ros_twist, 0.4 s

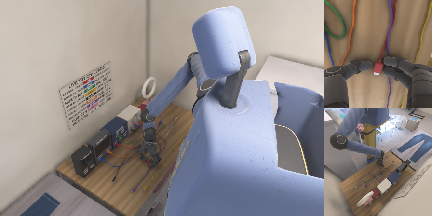R 410 -442 3, 1 3 -100, -97 26 0, 28, tips 0 -26 159, 15 23 158, -15 25 160. Base. Camera 96 514 1234, 19 -76 -61, -96 -28 4

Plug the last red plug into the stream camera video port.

twist: {linear: {x: -0.003, y: -0.011, z: 0.017}, angular: {x: 0.00, y: 0.00, z: 0.00}}
gripper: {position: 0.018}
thumb: {thumb_x: 0.000, thumb_y: 0.012, thumb_z: 0.000}
index: {index_x: 0.000, index_y: -0.030, index_z: -0.013}
middle: {middle_x: 0.000, middle_y: -0.020, middle_z: -0.005}
cmd_vel: {linear: {x: 0.000, y: 0.000}, angular: {z: 0.000}}
